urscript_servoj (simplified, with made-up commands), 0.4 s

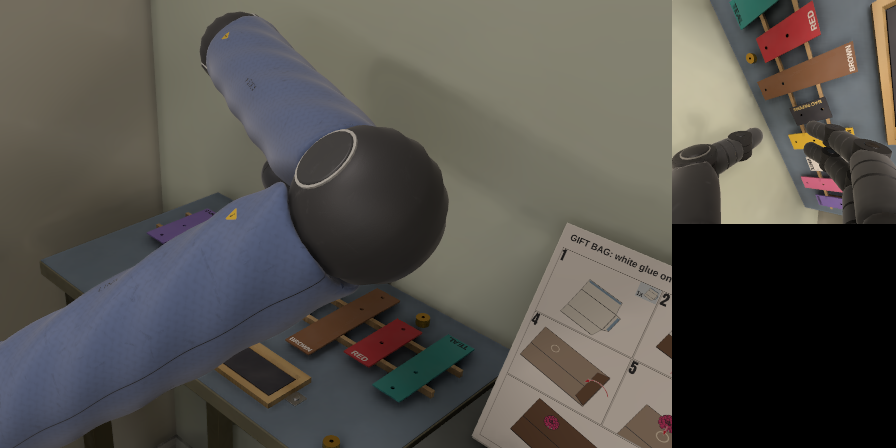R joints 136 34 -102 122 -70 16 11, 669 -41 142, 38 19 -90, -92 18 -35, 55, tips 0 -39 177, 15 38 178, -15 38 178. Torso joints 385. Base. Camera 90 -1007 775, 46 74 -48, 86 -51 4
servoj([2.3667, 0.5967, -1.7722, 2.1299, -1.2262, 0.2878, 0.1856])
rq_move(163)
set_thumb([0.000, -0.039, 0.177])
set_index([0.015, 0.038, 0.178])
set_middle([-0.015, 0.038, 0.178])
set_torso([0.385])
set_base([0.000, 0.000, 0.0000])

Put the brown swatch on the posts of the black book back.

servoj([2.3972, 0.5633, -1.8637, 2.0887, -1.2205, 0.3708, 0.4250])
set_torso([0.386])
set_base([0.000, 0.000, 0.0001])
